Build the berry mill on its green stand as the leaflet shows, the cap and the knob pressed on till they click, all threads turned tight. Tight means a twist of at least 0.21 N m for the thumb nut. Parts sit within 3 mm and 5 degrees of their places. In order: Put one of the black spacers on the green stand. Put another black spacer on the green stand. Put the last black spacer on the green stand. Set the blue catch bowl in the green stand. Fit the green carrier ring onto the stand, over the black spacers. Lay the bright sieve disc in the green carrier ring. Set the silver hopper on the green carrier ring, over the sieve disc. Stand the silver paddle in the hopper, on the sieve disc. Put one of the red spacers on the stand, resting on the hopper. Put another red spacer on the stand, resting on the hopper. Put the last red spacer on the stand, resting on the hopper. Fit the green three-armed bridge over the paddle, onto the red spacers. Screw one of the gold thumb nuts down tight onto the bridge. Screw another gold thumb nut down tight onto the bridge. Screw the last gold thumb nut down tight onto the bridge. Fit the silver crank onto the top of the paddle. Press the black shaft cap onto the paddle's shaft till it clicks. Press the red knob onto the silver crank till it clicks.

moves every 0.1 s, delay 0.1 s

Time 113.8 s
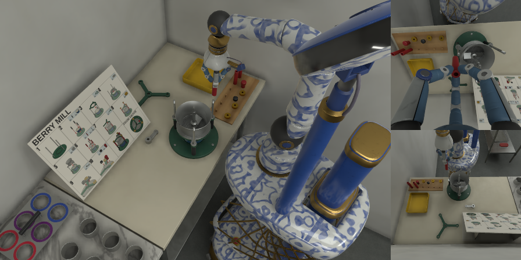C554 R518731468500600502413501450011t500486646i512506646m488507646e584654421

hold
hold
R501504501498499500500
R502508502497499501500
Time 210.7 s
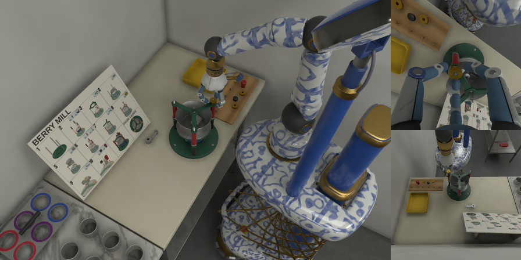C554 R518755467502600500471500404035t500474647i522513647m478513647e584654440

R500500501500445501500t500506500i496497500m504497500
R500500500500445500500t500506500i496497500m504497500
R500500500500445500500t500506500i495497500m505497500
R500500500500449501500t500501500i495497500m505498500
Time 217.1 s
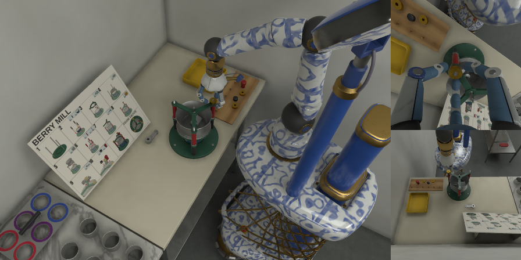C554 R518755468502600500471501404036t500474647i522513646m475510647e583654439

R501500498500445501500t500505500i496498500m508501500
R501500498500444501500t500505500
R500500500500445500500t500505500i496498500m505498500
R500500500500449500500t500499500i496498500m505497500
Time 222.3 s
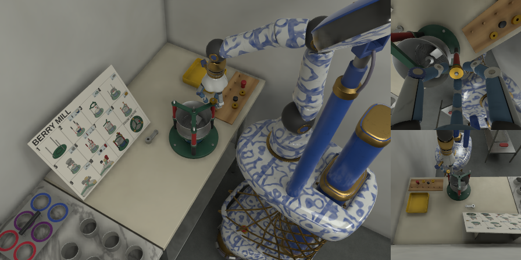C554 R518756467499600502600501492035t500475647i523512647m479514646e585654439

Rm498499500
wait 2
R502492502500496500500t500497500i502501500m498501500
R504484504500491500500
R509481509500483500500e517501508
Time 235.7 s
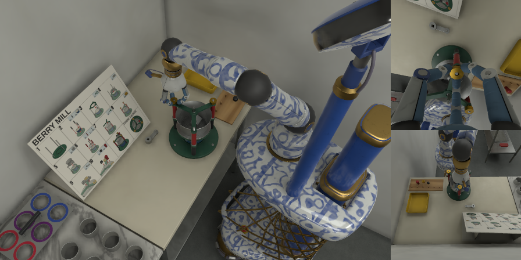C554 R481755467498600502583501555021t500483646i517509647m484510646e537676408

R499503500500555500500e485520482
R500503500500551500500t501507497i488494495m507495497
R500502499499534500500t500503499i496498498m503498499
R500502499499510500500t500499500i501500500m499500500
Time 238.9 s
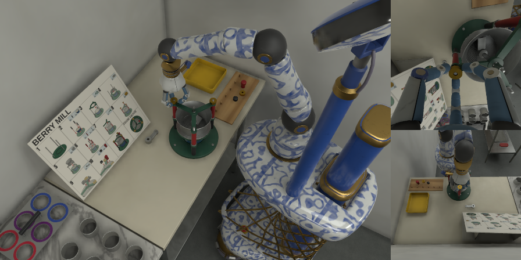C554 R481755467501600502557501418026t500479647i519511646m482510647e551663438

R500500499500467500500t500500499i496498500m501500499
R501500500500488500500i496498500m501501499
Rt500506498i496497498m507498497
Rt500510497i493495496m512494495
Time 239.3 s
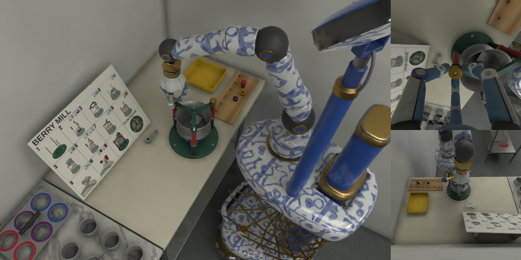C554 R481755467501600502578501438023t500480647i516510647m483509647e552662439

R500499500500504500500t500511497i492495496m512493495
R500499500500523500500i492494495
R501500500500544500500e496502492
R501500500500553500500t500510496i491494495m511492495
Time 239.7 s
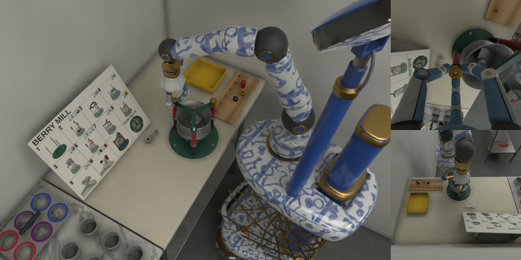C554 R481755467501600502554501416022t500481647i516509646m484509647e551663437

R501500500500555500500t500511495i490494494m512491493
R501500500500556500500t500512495i488493494m513490493
R502500500500555499500t500513494m514490492
R502499500499555499500e494502491
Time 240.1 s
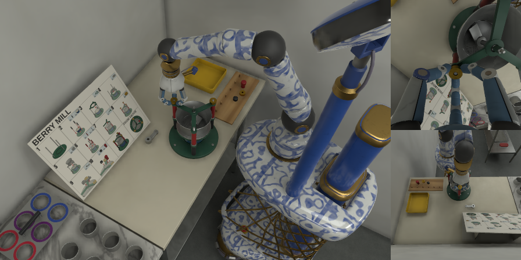C554 R481755467502600501477502403021t500481647i516510646m483508647e550663435

R502500500499556500500
R502500499500556500500
R502499499500555499500
R502500499499555499500e496504490
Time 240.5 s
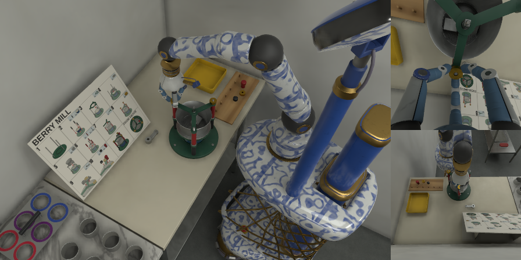C554 R481755467502600499409502459021t500482647i516510646m483509647e548664431

R502500499499555500500
R502500499500556500500
R501500498500555500500
R501500498499555500500t500510496i488490493m515489492e496503487
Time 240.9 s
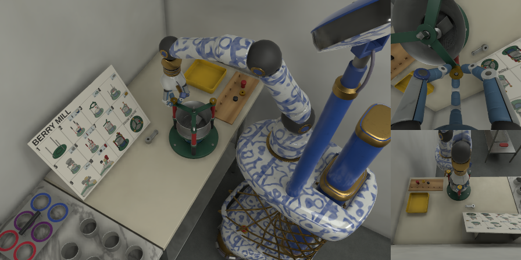C554 R481755467500600498404501529021t500482646i516511646m483509647e547665427

R501500498499555500500
R500500498499556499500
R500500498499555499500e495506485
R500500498500555500500
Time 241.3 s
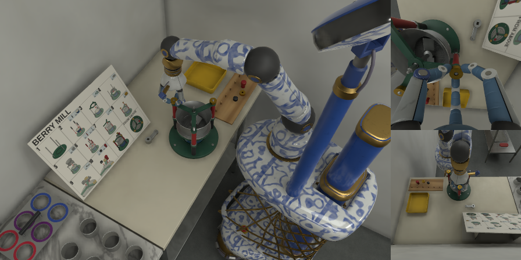C554 R481755467499600498465501594021t500482647i516510646m484509647e544667422

R500500498500555500500
R500500498500555500500e492510481
R499500498500556500500
R499500498500556500500t500511495i486492493m513490493
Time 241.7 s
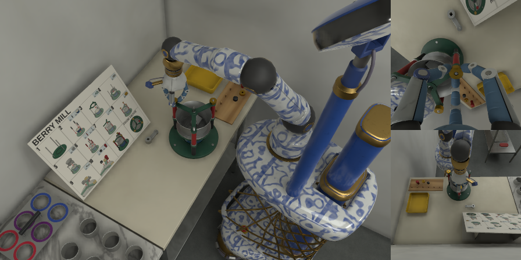C554 R481755467498600500536501593021t500482647i517510646m484508647e541671414

R499500499500555500500e489515480
R499500499500554500500
R499500499500555500500
R500500500499555500500e486520483
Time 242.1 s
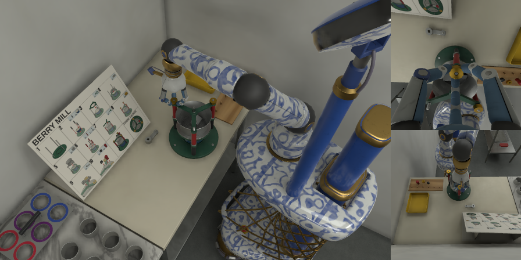C554 R481755467498600502596501529021t500482647i517510646m484508647e536678406

R500500500500551500500t500508497i490494495m510493495
R500500500500533500500t500503499i496498499m504498499
R500500500500509500500t500499500i500501500m500501500
R500500500500480500500i501501500m499501500
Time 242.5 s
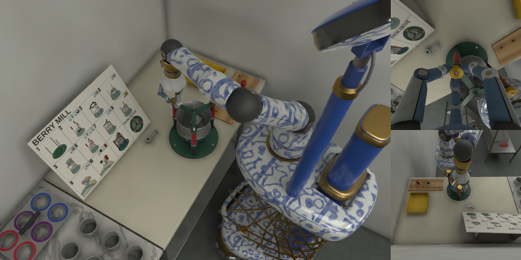C554 R481755467499600503600501495024t500480647i518511647m483509647e533683402

R500500500500457500500t500499500i501501500m498501500
R501500500500446500500t500498500i502501500m498501500
R500500500500445500500t500494499i504502499m494504499e512483516
R500499500500445500500t500494499i505502499m495503499
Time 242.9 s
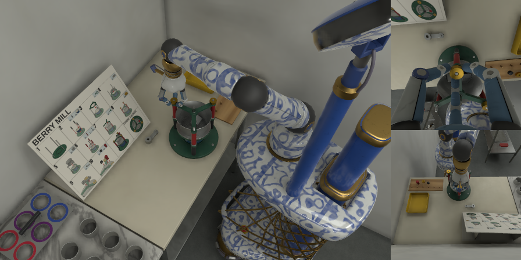C554 R481756467498600501575501566032t500476647i521513647m479511647e538676408

R500499500500445500500t500496500i503501500m497503500
R501499501500445501500t500499500i500499500e510487517
R501500500500445501500i499499500m500501500
R500500500500445500500
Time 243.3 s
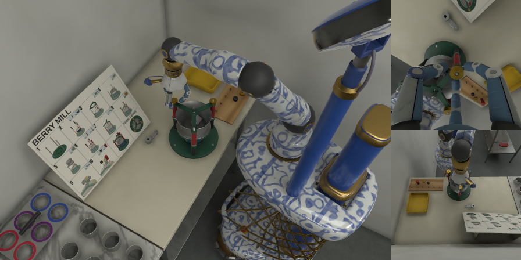C554 R481755467498600499513501599036t500474647i523513646m478513647e542670416

R500499501500445500500
R500499501500445501500
R501500500500445501500e505494513
R501500500500445500500
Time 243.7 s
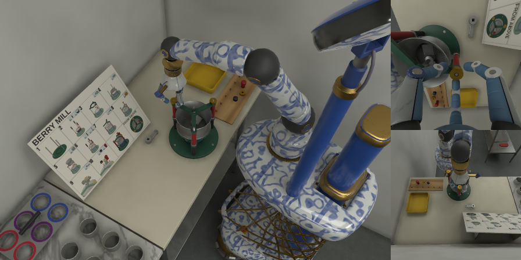C554 R481755467499600498437501577036t500474646i522513646m478513647e545667423

R500500500500445500500
R500499501500445500500
R500499500500445500500
R500500500500445500500e502498508
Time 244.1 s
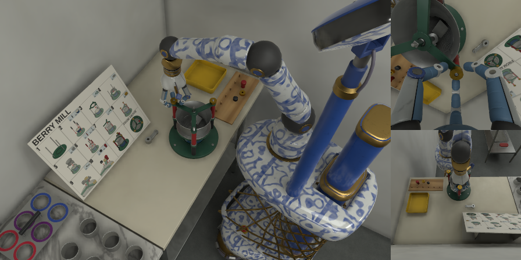C554 R481755467502600498400502496036t500474646i522513646m478513647e547665429

R500500500500445500500
R500499500500445500500
R500499500500445501500
R500500500500445501500
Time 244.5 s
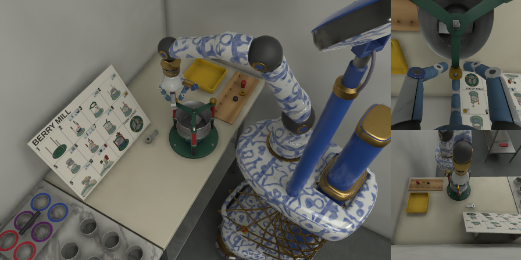C554 R481755467502600499427501431036t500474646i522513646m478513647e548664433

R500500500500445500500e503499505
R500500500500445500500
R500500500501445500500t500502500i498499500m502499500
R500500501501445500500t500505500i496498500m504498500
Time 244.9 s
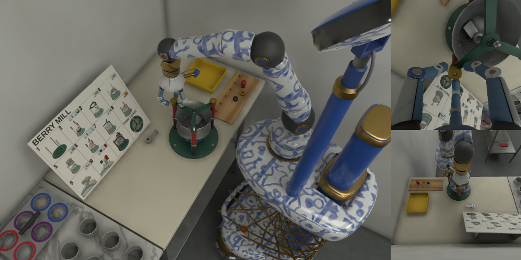C554 R481755467502600501500501400035t500475646i522513646m478513647e550663436

R500499500500445500500i496498500
R500499500500445500500t500505500i496498500m504497500
R500500500500448500500t500505500i496498500m504497500e504498504
R500500499500467500500t500499500i496498500m504497500
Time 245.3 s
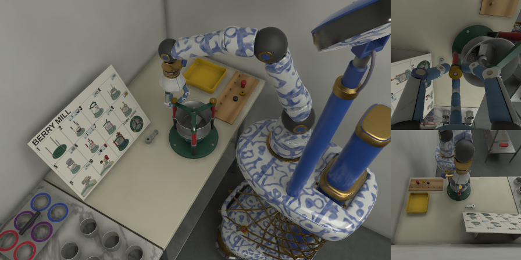C554 R481755467501600503572501430025t500480647i517510647m481510647e552662438

Rt500498500i496497500m500501500
Rt500505498i496497498m505498498
Rt500510497i491495495m509495495
Rt500507498i494497497m507496497
Rt500507497i493495496m507496496
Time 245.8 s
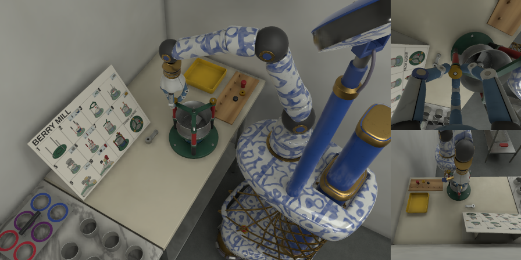C554 R481755467501600503578501438022t500480647i516510646m484510646e552662438

Rt500508497i492494495m508495496
Ri491494495m509494496
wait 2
R500500500500522500500
R500500500500545500500
R500500500500554500500
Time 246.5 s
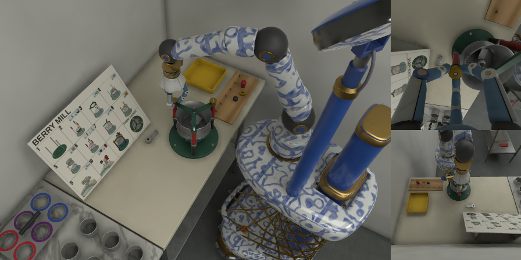C554 R481755467502600502546501411022t500480647i516509646m485510646e551662438

R501500501500555500500t500510495i489493494m510493494e495503492
R501500501500555500500t500511495i487493494m511492494
R501499500500556500500t500512495m513492493
R501499500499555500500i488492494
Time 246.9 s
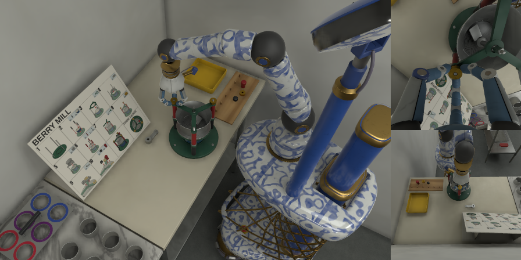C554 R481755467502600501477502403021t500481646i515510646m484510646e549663435

R501500500499555500500e495502491
R502500500500555500500t500511495
R502500499500555499500
R502500499499555499500
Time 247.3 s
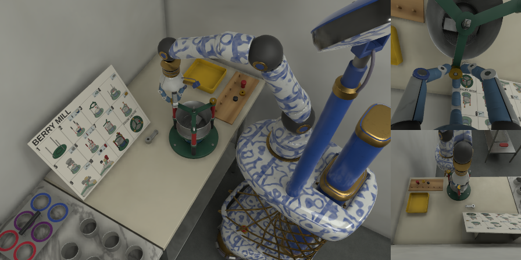C554 R481756467502600499413501450021t500481646i515510646m484510646e548664431

R502500499499555500500e497503490
R502500499500555500500
R502500499500555499500
R501500499499555500500
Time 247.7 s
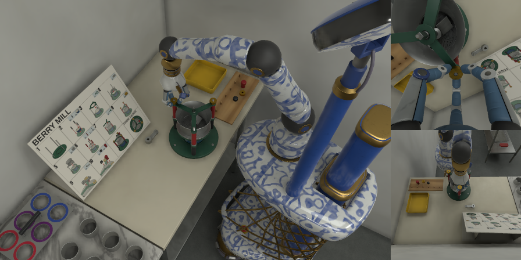C554 R481756467501600498404501529021t500482646i515511646m485511646e546666427

R501500498500555500500m513489493e496504486
R501500498500555500500
R501500498500555500500
R501500498499555500500e494507484
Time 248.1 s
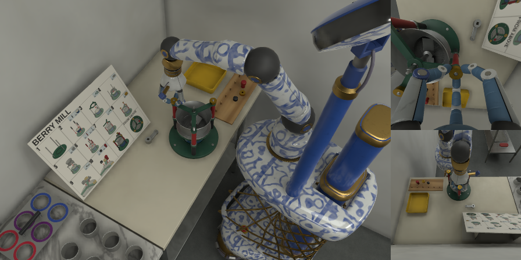C554 R481756467498600499456500590021t500482646i516511646m485511646e545667422

R501500498499555499500
R500500498500555499500
R500500498500555500500e491511481
R500500498500555500500
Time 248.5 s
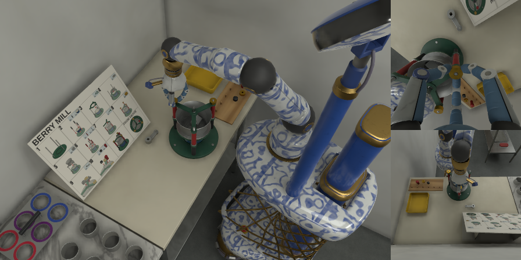C554 R481756467498600500535501594021t500482646i516510647m485511646e541671414

R500500498500555500500
R500500499500555500500e488517481
R499500499499555500500
R499500499499555500500i486492492m511490493
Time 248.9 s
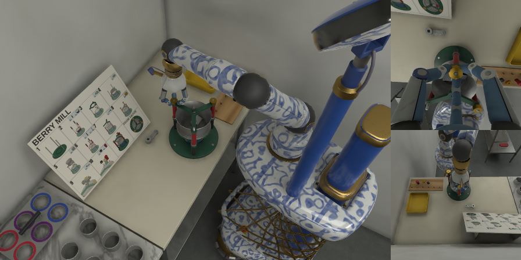C554 R481756467498600502596501529021t500481646i516510647m485510646e536678407

R499500499500551500500t500508497i490494495m508492495
R499500499500532500500t500503499i497498499m503497499
R500500500500509500500t500499500i501500500m500501500
R500500500500480500500t500499500i501500500m499500500e502495504
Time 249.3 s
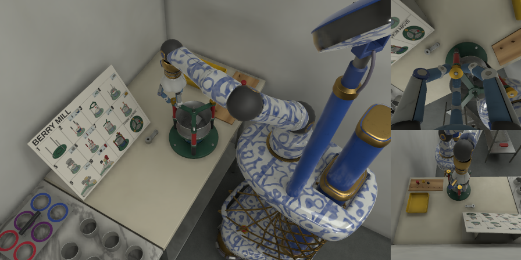C554 R481756467499600503600501492023t500480647i517510647m485511647e533682403

R500500500500457500500t500498500i501501500m498500500
R500500500500447500500t500498500i502500500m498501500
R500500500500444500500t500495500i504501500m495503500
R501500500500445500500m494503500e512484517
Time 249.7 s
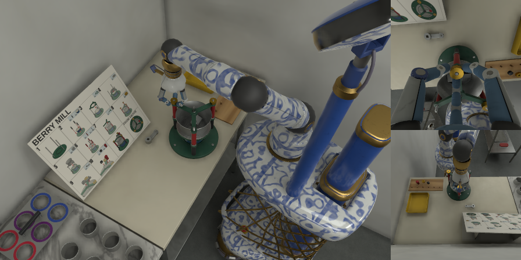C554 R481756467498600501574501567031t500476647i521512647m481512646e538675409

R501499500500445501500m494503500
R500499501500445501500m495502500
R500500500500445500500m497501500e508489517
R500500500501445500500m500499500
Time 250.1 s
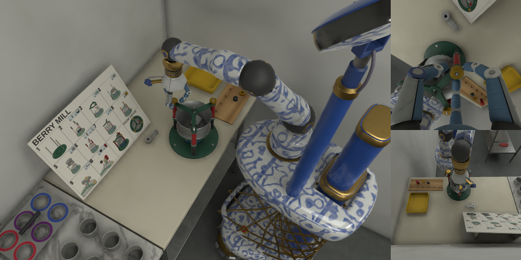C554 R481756467498600499502501600037t500474647i522513647m476514646e542670417

R500500500500445501500
R501499501500446501500e506494515
R501499501500445500500m501500500
R500499500500445500500m501500500
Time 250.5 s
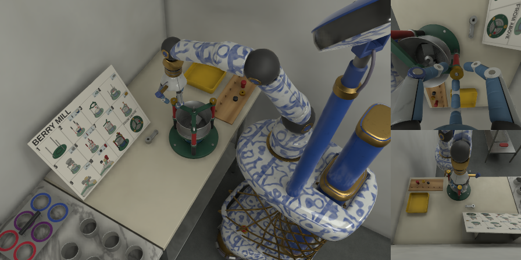C554 R481756467499600498436501577036t500474647i522513647m477513646e545667423

R500499500500445500500
R500500500500446500500
R500500500500445500500e501498509
R500500501500445500500
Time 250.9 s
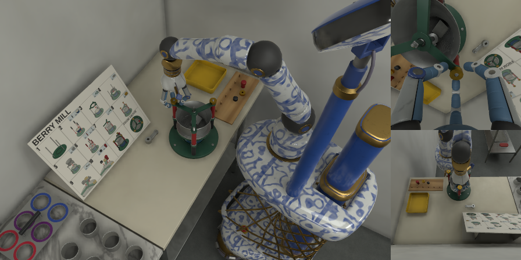C554 R481756467501600498400501506036t500474647i522513647m478513646e547665429

R500500500500444500500
R500499500500445500500
R500499500500446500500
R500500500500445500500e503498506
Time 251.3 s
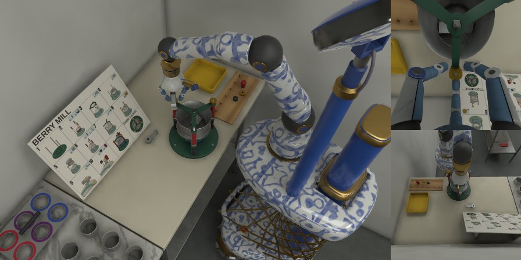C554 R481756467503600499428501431036t500474647i522513647m478513646e548664433

R500500500500445500500
R500500500500445500500
R500500500500445500500t500503500i496498499m502499500
R500500500500445501500t500505500i495497499m504498500
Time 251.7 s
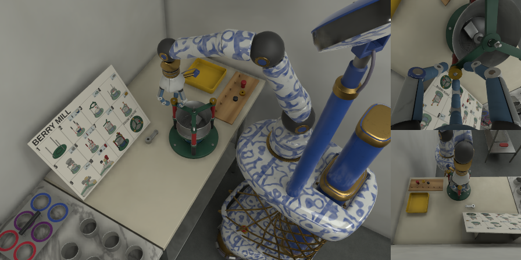C554 R481756467503600501501501400035t500475647i522513647m478513646e550663436

R500499500500445501500t500505500i495497500e505498504
R500499500500445500500t500505500i496497500m504498500
R500500499500448500500t500501500i496497500m504497500
R500500500500468500500i495497499
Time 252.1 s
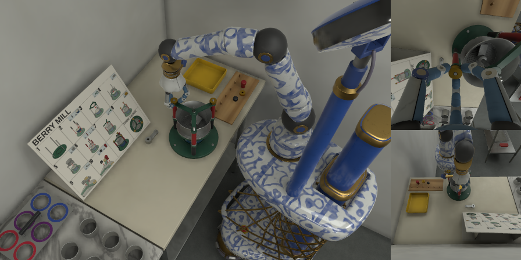C554 R481756467501600502572501431024t500479647i517510647m483510646e552662438

Ri500499499m504497500
Rt500506498i496496498m503499499
R500500500500500500500t500510496i491493495m508496496
Rt500510496i489492494m508495495
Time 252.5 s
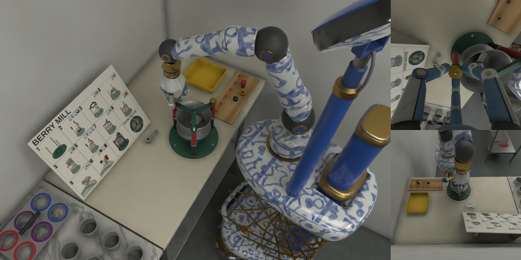C554 R481756467501600502579501439022t500480647i516510647m484509646e552662439

R500500500500504500500
R500499500500523500500i491492495
R500499500500543500500
R500499500500553500500i490493495m508495496
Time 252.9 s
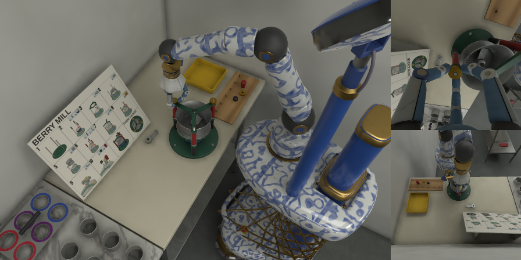C554 R481756467502600502555501417022t500480647i516509646m485510646e551663438

R501499501500555500500t500511496i488492494m509494495e495502491
R501499501500556500500t500512495i487491493m511493494
R501499500500555500500m512492494
R501499500500555500500
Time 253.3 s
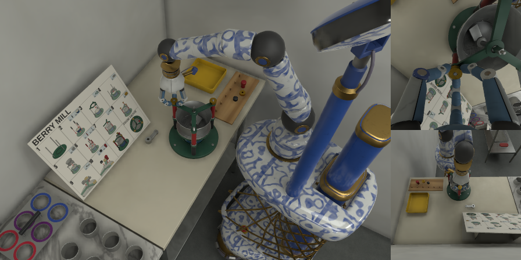C554 R481756467502600501468501405021t500481647i515510646m485510646e549663435

R501499500500555499500
R502500500500555499500e495503490
R502500500500556500500
R502499500500555500500
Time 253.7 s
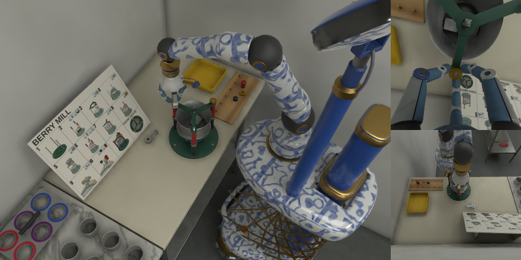C554 R481756467502600499409501459021t500481647i515510646m485510646e547665431

R502499500499555500500m512491493
R502500499499555500500e497503489
R502500499500555500500
R502499498500555499500
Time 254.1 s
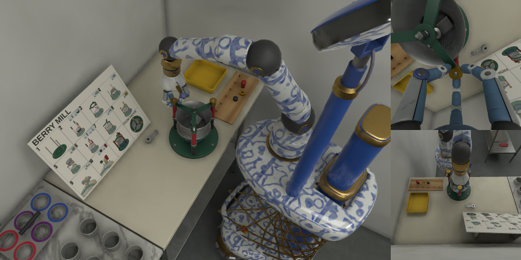C554 R481756467500600498404501529021t500481646i515510647m485511646e546666427

R502500498499555500500
R501500498499555500500e496504485
R501499498500556500500i487489492m511489493
R501500498500555499500
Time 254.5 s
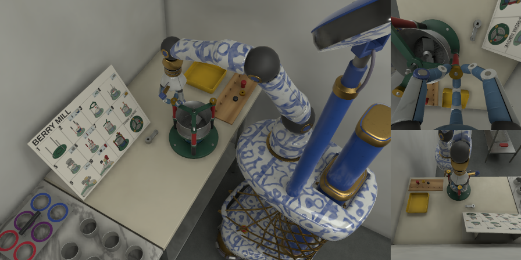C554 R481756467498600499465501594021t500482646i516511647m485511646e544667422

R501500498499555500500e493508483
R500500498500555500500
R500500498500555499500
R500500498500555500500
